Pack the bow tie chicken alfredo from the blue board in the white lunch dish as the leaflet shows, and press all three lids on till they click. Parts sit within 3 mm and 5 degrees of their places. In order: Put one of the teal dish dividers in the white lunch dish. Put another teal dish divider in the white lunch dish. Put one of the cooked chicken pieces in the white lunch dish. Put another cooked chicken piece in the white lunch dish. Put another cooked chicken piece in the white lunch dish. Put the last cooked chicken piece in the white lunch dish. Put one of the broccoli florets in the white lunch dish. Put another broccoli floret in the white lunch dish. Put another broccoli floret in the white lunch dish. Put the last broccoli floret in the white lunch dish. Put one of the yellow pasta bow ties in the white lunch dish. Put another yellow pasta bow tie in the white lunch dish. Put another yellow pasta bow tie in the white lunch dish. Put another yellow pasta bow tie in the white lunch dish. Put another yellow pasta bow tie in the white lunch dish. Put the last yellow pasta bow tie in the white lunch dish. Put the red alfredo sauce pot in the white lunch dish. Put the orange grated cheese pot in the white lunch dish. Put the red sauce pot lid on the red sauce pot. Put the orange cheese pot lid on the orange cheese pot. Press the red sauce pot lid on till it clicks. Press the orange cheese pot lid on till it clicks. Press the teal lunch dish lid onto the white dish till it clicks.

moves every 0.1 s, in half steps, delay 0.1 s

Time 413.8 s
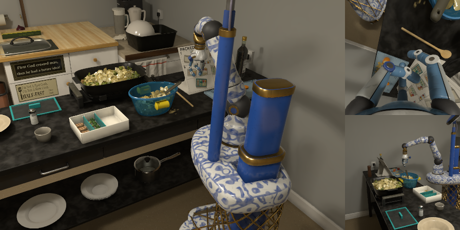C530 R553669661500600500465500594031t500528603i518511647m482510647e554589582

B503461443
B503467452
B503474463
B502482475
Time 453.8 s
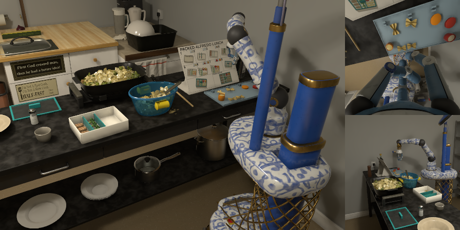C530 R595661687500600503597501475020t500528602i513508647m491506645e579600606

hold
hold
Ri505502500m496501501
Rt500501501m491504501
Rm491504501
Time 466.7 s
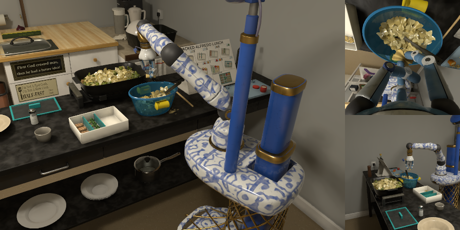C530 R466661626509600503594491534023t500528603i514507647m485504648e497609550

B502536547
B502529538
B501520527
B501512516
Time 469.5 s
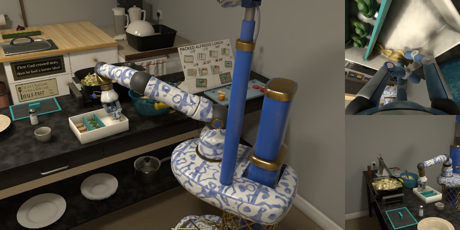C530 R431706594517598489577493563024t500529603i514507647m485504648e473634540

R501522499
R508512497
R511508497
hold
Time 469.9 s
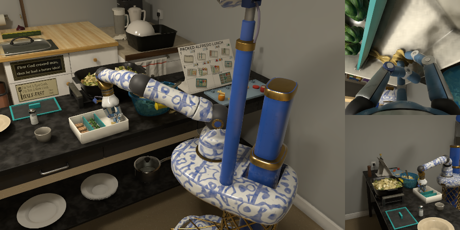C530 R433711594517598489577493563023t500528603i514507647m485504648e473634539

R504500498
hold
R500500500
hold
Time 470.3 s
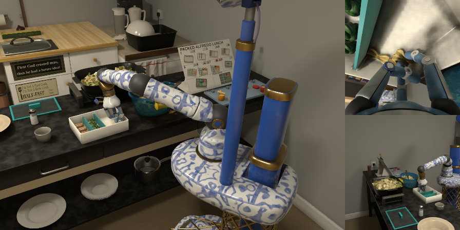C530 R433711593517598489577493563024t500529603i514507647m485504648e473634538

hold
Ri503502500m497502500
hold
Rt500500499
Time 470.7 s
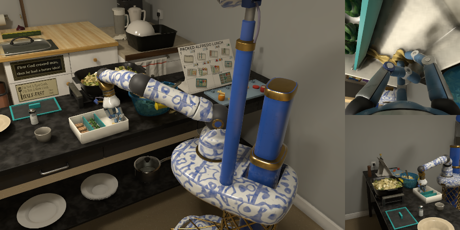C530 R433712593517598489577493563026t500528603i515508647m483505648e473634538

Ri503502500m498503500
Rm499504500
Ri502502500m499504500
Rt500500501i502502500m498504500
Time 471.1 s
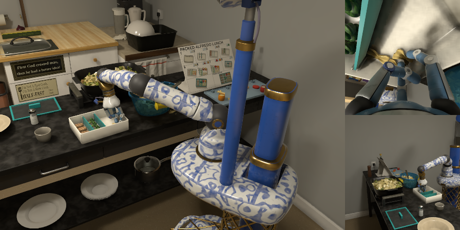C530 R433712593517598489577493563030t500529602i518509647m482508648e473634538

hold
Rm498502499
Rm499501499
Rt500500499m500501499
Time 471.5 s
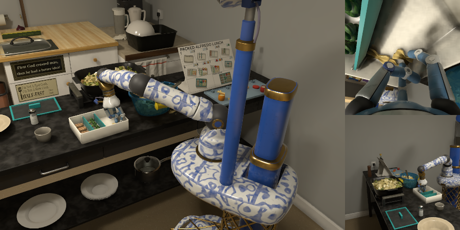C530 R433712593517598489577493563033t500529603i519511647m480511647e473634538

hold
R500494500
R500470500t500500501
R503444500500500503500t500500501
R515426495504500510500
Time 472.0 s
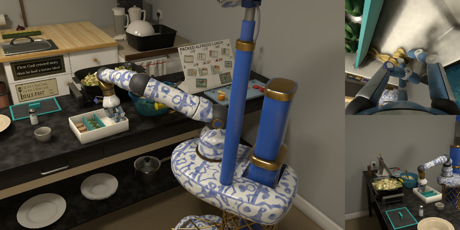C530 R433708593517598489577494563033t500529602i519511647m480512647e474631538

R529422489510500515500e526424441
R548436479515500519500e536414419
R560460475516502521500e546416417
R552492481509502514500e534446444
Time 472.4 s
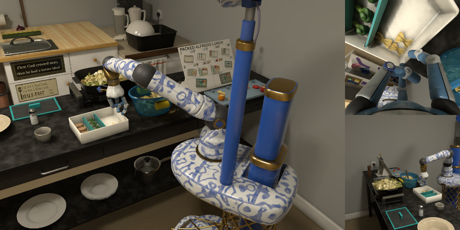C530 R440694591504600497578499562033t500529603i519511647m480512647e482613523

R529512489504500504500e514482474
R510516498
hold
hold
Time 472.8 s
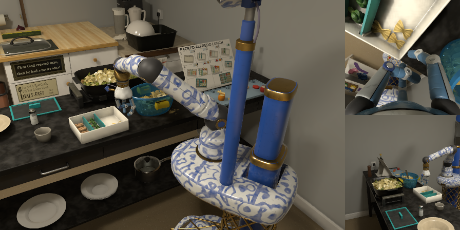C530 R446695589500600500578500562033t500529603i519511647m480512647e484611520

hold
hold
hold
R496472507499478501500
R493442513499456501500
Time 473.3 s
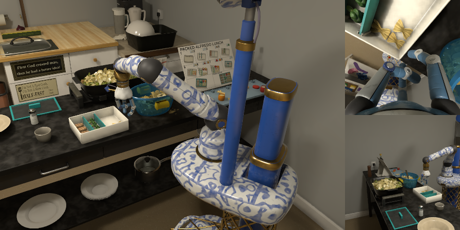C530 R446695589500600500577500563033t500529603i519511647m480512647e484610521

R493430519500440500500
R492430517500432500500
R492434517500430500500
R493434516499428501500e516482527
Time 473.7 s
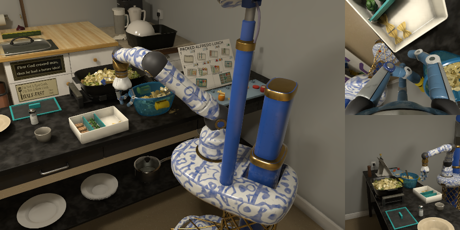C530 R444680593500600500542500591033t500529603i519511647m480512647e489604527

R492432517499430501500
R492432517500434500500
R495442514499448499500
R496456510499466499500
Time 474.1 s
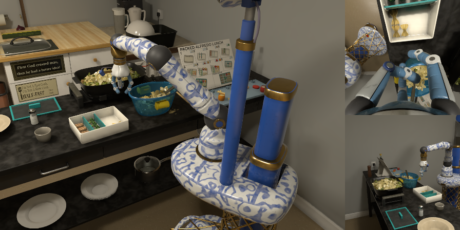C530 R442666596500600500494500600033t500529603i519511647m480512647e492602532

R496476507500484500500
hold
R500500500
hold
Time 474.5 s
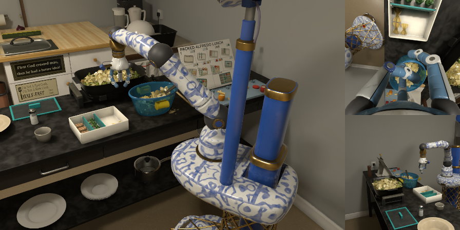C530 R442661597500600500483500599033t500529603i519511647m480512647e493601534

hold
Ri499500500m502499500
hold
hold
hold
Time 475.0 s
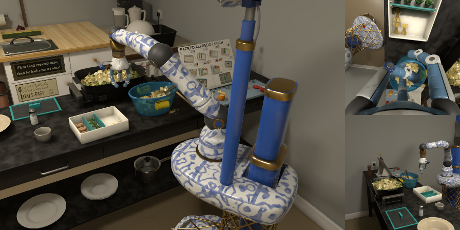C530 R442661597500600500483500599032t500529603i519511647m482511647e493601534

hold
hold
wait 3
B499498498
B497493489
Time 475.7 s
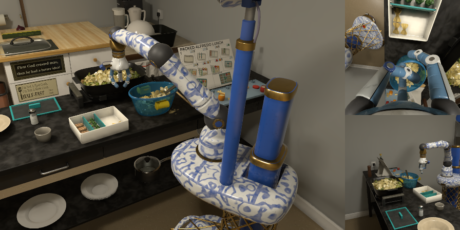C530 R442661598500600500483500599031t500529603i519511647m482511647e493601534

B494485477
B490477464
B487469454
B484463444
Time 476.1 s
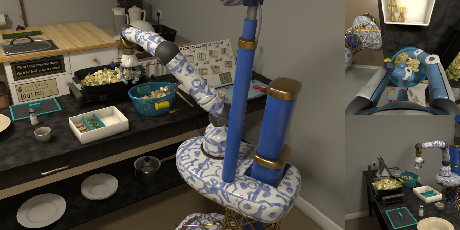C530 R459661614500600500493500600032t500529603i519511647m482511646e503601546

B482458436
B479455430
B478452427
B478451425
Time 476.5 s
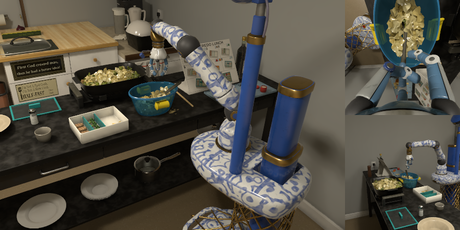C530 R504661648500600500515500599031t500529603i519511647m482511646e528601569

B478452426
B479455431
B481458436
B484462443
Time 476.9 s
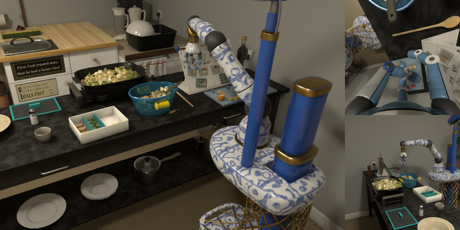C530 R544661666500600500533500595031t500529603i519511647m482511647e558601586

B487469453
R498500498500498500500 B490476463
B493484476
B497492488
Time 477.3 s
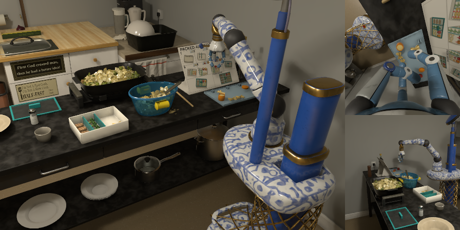C530 R571661674500600500542500591032t500529603i519511647m482511647e576601592

hold
hold
hold
R502498500
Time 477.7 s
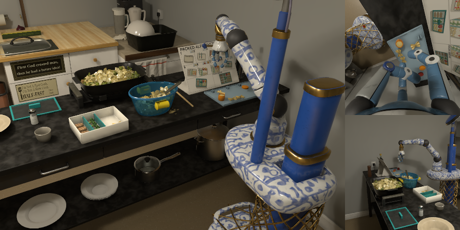C530 R572661674500600500543500590031t500529603i519511647m482511647e577601593

hold
hold
hold
R512526516500482500500
R524554532500464500500
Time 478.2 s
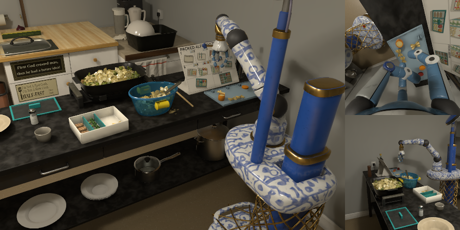C530 R573663675500600500539500592031t500529603i519511647m482511647e577602594

R531574541500448500500
R532576543500436502500
R534576543500430502500
R534578545502428502500
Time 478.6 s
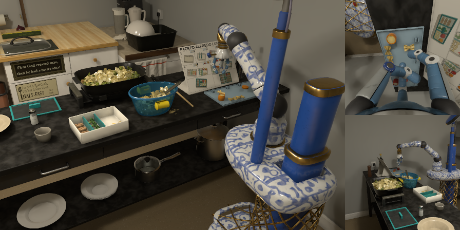C530 R580681686500600499489501599031t500529603i519511647m482511647e580608604

R532576543502432500500
R532574543502438500500e516544545
R525560536502454500500
R519544525502470500500
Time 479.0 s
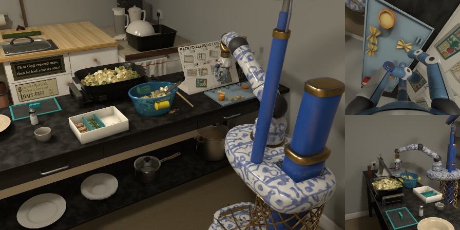C530 R586694693500600499454501589031t500529603i519511647m482511647e584617613

R510522512502486500500
hold
hold
hold
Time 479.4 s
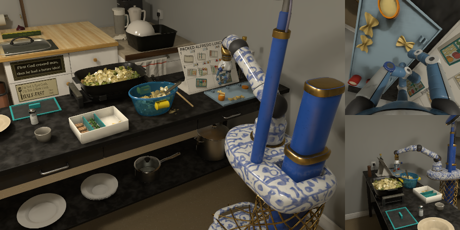C530 R587697695500600500448500586031t500529603i519511647m482511647e585618615

hold
hold
R491524491
R484548482
R486558484t500500499
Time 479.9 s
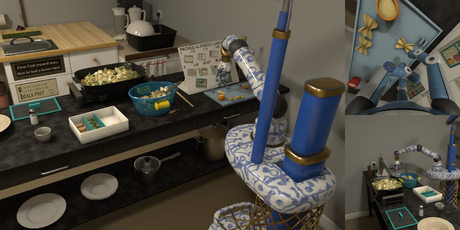C530 R585702693500600500448500586031t500529603i519511647m482511647e583619614

R495550491
R499536496
R500522498t500500501
R500514498
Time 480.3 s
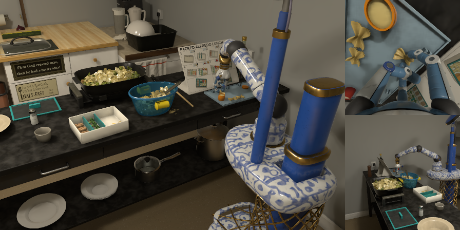C530 R585710692500600500448500586031t500529602i519511647m482511647e582621615

R500512500
hold
Rt500500499
R502502500498500500500m499500500
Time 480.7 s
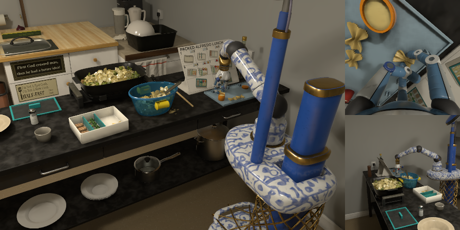C530 R585712692500600500448500586031t500529603i518510647m482511646e582621615

hold
hold
hold
R502500500m499499501
hold
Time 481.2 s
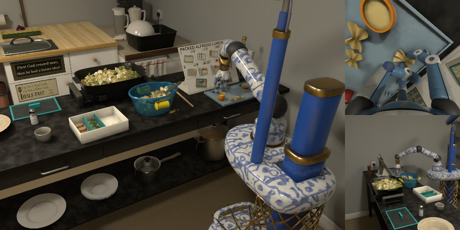C530 R585712692500600500448500586031t500529602i518511647m482511646e582621615

hold
R500500500i499500499m499500501
hold
Rm499501500
hold
Rm499502499
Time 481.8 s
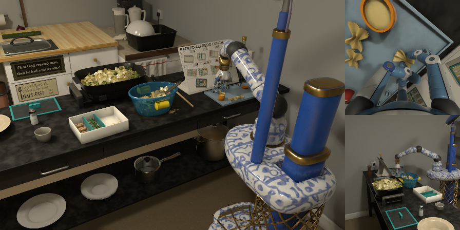C530 R585712692500600500448500586031t500529602i517510646m482510647e582621615

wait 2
Rm501500500
hold
Rm501499500
hold
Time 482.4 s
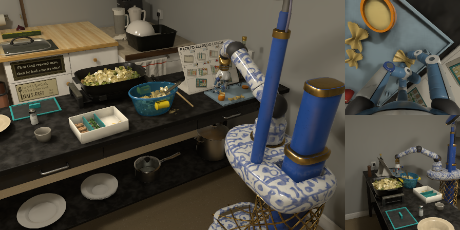C530 R585712692500600500448500586031t500529602i517510646m482511646e582622615

hold
Ri497498500m503498500
hold
hold
Ri498498500m503498500
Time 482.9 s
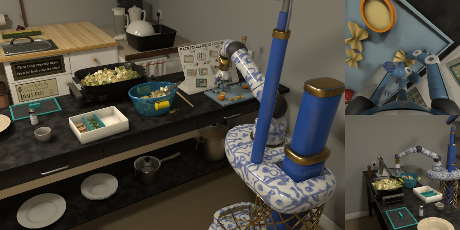C530 R585712692500600500448500586027t500529602i515509646m484510646e582622615

Ri498499501
hold
Ri497499500m503498500
Ri496499500
Ri496499499
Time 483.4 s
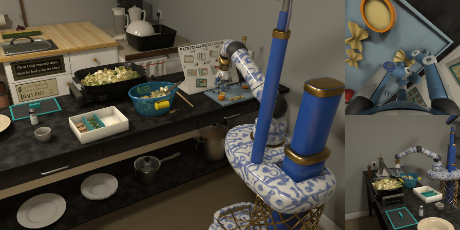C530 R585712692500600500448500586025t500529602i514508647m485508647e582621615

Rm504499499
Ri496499498m505499499
Ri497500498m506499498
R500496500i498501499m507500497
R500468498i498502499m506501498
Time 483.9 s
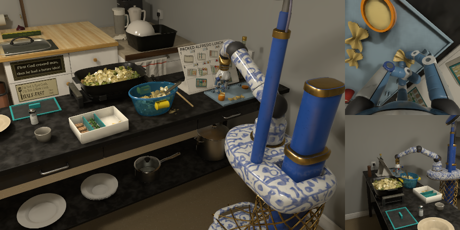C530 R585711692500600500448500586024t500529602i514508647m487508647e582621615

R497436495500498500500i497502498m505501498
R490414486500488500500i495501498
R483408479500478500500i493500498m502499498
R476408470500472500500m501498498
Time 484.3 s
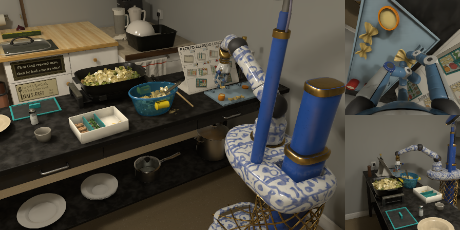C530 R583695689500600500442500581026t500529602i515510647m487509647e583613610

R473410464500468500500i494499498m501497499
R469410461498464500500i495497498m502497499
R469412463498464500500e499464462
R471414465498468500500
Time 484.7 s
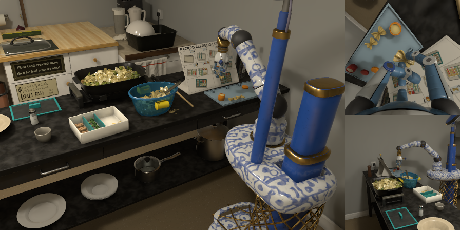C530 R576674681500600501422500562024t500529602i513507646m485506647e584603601

R473418466498472500500
R478434473498478500500
R484454482498486500500
R491478491
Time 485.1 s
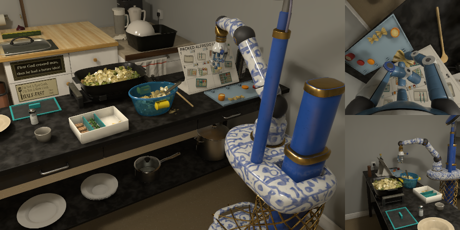C530 R572662675500600500414500551024t500529602i513507646m484506647e585598595

hold
hold
hold
hold
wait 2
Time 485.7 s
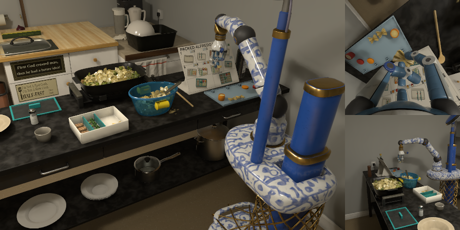C530 R572661675500600500414500551024t500529602i513507646m484506647e585598595

B502505507
B504513518
B507521531
B509529544
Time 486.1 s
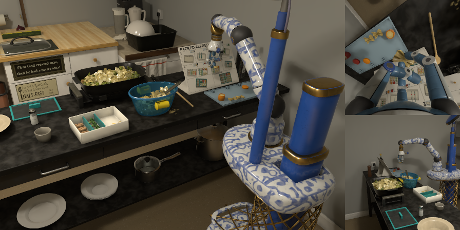C530 R560661672500600500411500546024t500529602i513507646m484506647e577598593

B512537555
B513544564
B514549571
B514552575
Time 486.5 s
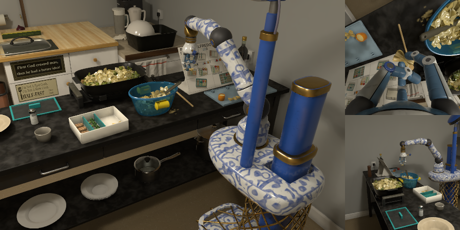C530 R512661652500600500404500527024t500529602i513507646m484506647e549598581

B515554578
B515553577
B515551575
B514547570
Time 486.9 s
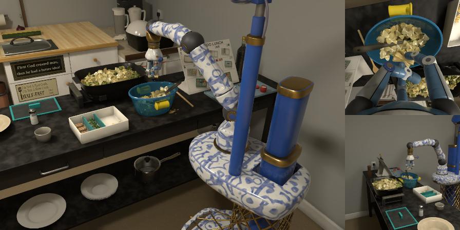C530 R466661621501600500400501505024t500529602i513507646m484506647e518598559

B513542562
B511536552
B508527539
B506519528
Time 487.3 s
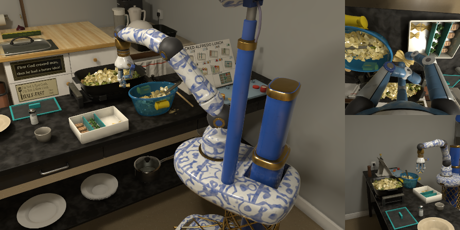C530 R443661598501600500400501492024t500529602i513507646m484506647e500598541

B503509514
R503500503
hold
hold
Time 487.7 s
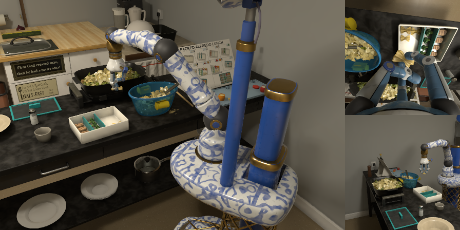C530 R439661594501600500401501489024t500529602i513507646m484506647e498598538

hold
hold
R490524499497492500500
R479552496493482499500
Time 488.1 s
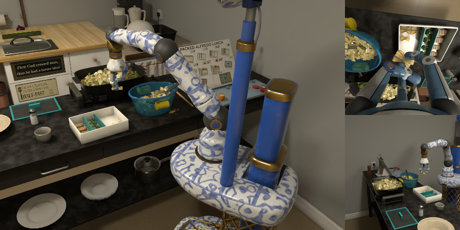C530 R439663594500600499401500487024t500529602i513507646m484506647e497598538

R472572494490474499500
R470578493487468499500
R470580493484464499500
R467580496484462496500
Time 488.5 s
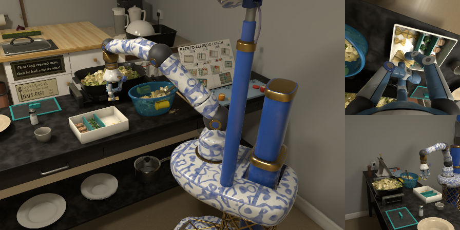C530 R432679592504599491406500465024t500529602i513507646m484506647e490607544

R469578494487464496500
R470574493489470497500
R477556494492480497500
R484538499496488499500
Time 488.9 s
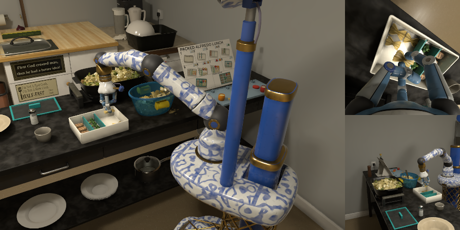C530 R426694591510598484416500446024t500529602i512507646m484506647e483620551

R493518499499494501500
R499506499
hold
hold
